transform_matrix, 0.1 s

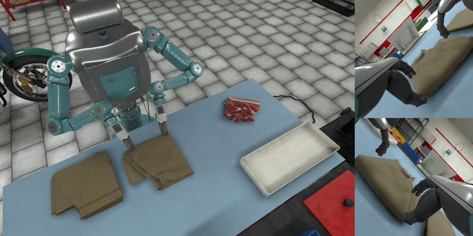R 467 -97 83, 20 4 -98, 96 17 21, 65, tips 15 7 125, 21 87 126, 4 87 125. L 467 99 83, 20 -4 -98, -96 21 -21, 65, tips 15 -7 125, 21 -87 125, 4 -87 126. Base. Camera 1017 -81 956, -53 26 -81, 47 88 -2
right matrix: -0.175 0.963 0.203 0.467 0.985 0.171 0.038 -0.097 0.001 0.206 -0.978 0.083; gripper: 0.065; thumb: 0.015 0.007 0.125; index: 0.021 0.087 0.126; middle: 0.004 0.087 0.125
left matrix: -0.210 -0.956 0.203 0.467 -0.978 0.206 -0.041 0.099 -0.003 -0.208 -0.978 0.083; gripper: 0.065; thumb: 0.015 -0.007 0.125; index: 0.021 -0.087 0.125; middle: 0.004 -0.087 0.126
base: 0.000 0.000 0.000

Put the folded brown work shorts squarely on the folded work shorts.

right matrix: -0.175 0.963 0.207 0.468 0.985 0.172 0.036 -0.097 -0.001 0.210 -0.978 0.078; thumb: 0.015 0.007 0.124
left matrix: -0.206 -0.956 0.208 0.468 -0.979 0.202 -0.042 0.099 -0.002 -0.212 -0.977 0.078; middle: 0.004 -0.086 0.125
